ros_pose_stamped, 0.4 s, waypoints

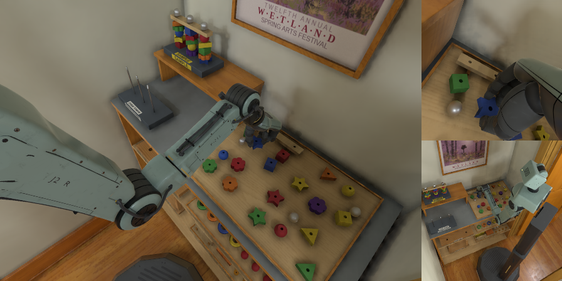R 590 -227 66, -6 5 -100, 80 -60 -8, 27, tips 20 33 148, 31 80 150, 7 78 150, -13 49 73. Base. Camera 55 -283 678, 59 25 -76, 39 -92 0
pose: {position: {x: 0.5904, y: -0.2270, z: 0.0664}, orientation: {x: -0.893, y: -0.448, z: 0.018, w: 0.035}}
gripper: {position: 0.0269}
thumb: {thumb_x: 0.0197, thumb_y: 0.0333, thumb_z: 0.1484}
index: {index_x: 0.0310, index_y: 0.0803, index_z: 0.1499}
middle: {middle_x: 0.0074, middle_y: 0.0784, middle_z: 0.1498}
ring: {ring_x: -0.0134, ring_y: 0.0485, ring_z: 0.0727}
base: {forward: 0.0000, left: 0.0000, turn_left: 0.000}

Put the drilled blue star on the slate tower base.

pose: {position: {x: 0.5509, y: -0.1448, z: 0.1013}, orientation: {x: -0.832, y: -0.553, z: 0.025, w: 0.036}}
gripper: {position: 0.0121}
thumb: {thumb_x: 0.0217, thumb_y: 0.0538, thumb_z: 0.1424}
index: {index_x: 0.0290, index_y: 0.0688, index_z: 0.1470}
middle: {middle_x: 0.0073, middle_y: 0.0672, middle_z: 0.1458}
ring: {ring_x: -0.0135, ring_y: 0.0501, ring_z: 0.0686}
base: {forward: 0.0002, left: 0.0000, turn_left: 0.000}
